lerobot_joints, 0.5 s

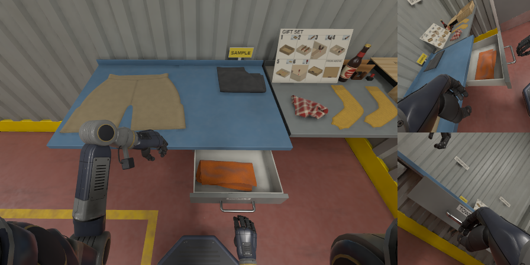R joints 0 -37 -10 58 10 63 -10, 242 -155 720, 74 -1 -68, 68 -1 74, 4, tips 15 37 124, 21 56 126, 4 56 125, -13 57 122, -27 58 109. L joints 47 18 -44 109 43 -96 -42, 421 155 953, 0 0 -100, -56 83 0, 20, tips 15 -29 125, 21 -65 126, 4 -64 125, -12 -65 122, -28 -66 110. Torso joints 655. Base. Head 0 53. Camera 106 0 1508, 61 0 -80, 0 -100 0
{"right_j1.pos": 0.4, "right_j2.pos": -36.6, "right_j3.pos": -9.9, "right_j4.pos": 58.3, "right_j5.pos": 10.0, "right_j6.pos": 63.4, "right_j7.pos": -9.6, "right_grip.pos": 4, "right_thumb_x.pos": 15.1, "right_thumb_y.pos": 37.2, "right_thumb_z.pos": 124.3, "right_index_x.pos": 20.9, "right_index_y.pos": 56.3, "right_index_z.pos": 125.5, "right_middle_x.pos": 4.1, "right_middle_y.pos": 56.1, "right_middle_z.pos": 125.3, "right_ring_x.pos": -12.6, "right_ring_y.pos": 56.7, "right_ring_z.pos": 121.9, "right_little_x.pos": -27.1, "right_little_y.pos": 58.4, "right_little_z.pos": 109.1, "left_j1.pos": 46.5, "left_j2.pos": 18.3, "left_j3.pos": -44.0, "left_j4.pos": 109.4, "left_j5.pos": 43.1, "left_j6.pos": -96.3, "left_j7.pos": -42.3, "left_grip.pos": 21, "left_thumb_x.pos": 14.9, "left_thumb_y.pos": -29.1, "left_thumb_z.pos": 124.6, "left_index_x.pos": 21.3, "left_index_y.pos": -64.6, "left_index_z.pos": 125.8, "left_middle_x.pos": 4.1, "left_middle_y.pos": -64.5, "left_middle_z.pos": 125.0, "left_ring_x.pos": -12.3, "left_ring_y.pos": -64.5, "left_ring_z.pos": 121.8, "left_little_x.pos": -27.7, "left_little_y.pos": -66.4, "left_little_z.pos": 109.7, "t1.pos": 654.7, "forward.pos": 0.0, "left.pos": 0.0, "turn_left.pos": 0.0, "pan.pos": 0.1, "tilt.pos": 52.6}

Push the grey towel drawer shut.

{"right_j1.pos": 0.4, "right_j2.pos": -35.5, "right_j3.pos": -9.8, "right_j4.pos": 57.6, "right_j5.pos": 10.0, "right_j6.pos": 62.8, "right_j7.pos": -9.5, "right_grip.pos": 4, "right_thumb_x.pos": 15.2, "right_thumb_y.pos": 37.0, "right_thumb_z.pos": 124.4, "right_index_x.pos": 20.9, "right_index_y.pos": 56.0, "right_index_z.pos": 125.7, "right_middle_x.pos": 4.2, "right_middle_y.pos": 56.3, "right_middle_z.pos": 125.8, "right_ring_x.pos": -12.6, "right_ring_y.pos": 56.7, "right_ring_z.pos": 121.9, "right_little_x.pos": -27.0, "right_little_y.pos": 58.4, "right_little_z.pos": 109.1, "left_j1.pos": 46.5, "left_j2.pos": 18.4, "left_j3.pos": -44.0, "left_j4.pos": 109.4, "left_j5.pos": 43.1, "left_j6.pos": -96.2, "left_j7.pos": -42.3, "left_grip.pos": 21, "left_thumb_x.pos": 15.0, "left_thumb_y.pos": -29.2, "left_thumb_z.pos": 124.6, "left_index_x.pos": 21.3, "left_index_y.pos": -64.5, "left_index_z.pos": 125.8, "left_middle_x.pos": 4.1, "left_middle_y.pos": -64.2, "left_middle_z.pos": 125.1, "left_ring_x.pos": -12.3, "left_ring_y.pos": -64.4, "left_ring_z.pos": 121.8, "left_little_x.pos": -27.6, "left_little_y.pos": -66.3, "left_little_z.pos": 109.7, "t1.pos": 654.7, "forward.pos": 0.0, "left.pos": 0.0, "turn_left.pos": 0.0, "pan.pos": 0.1, "tilt.pos": 52.6}
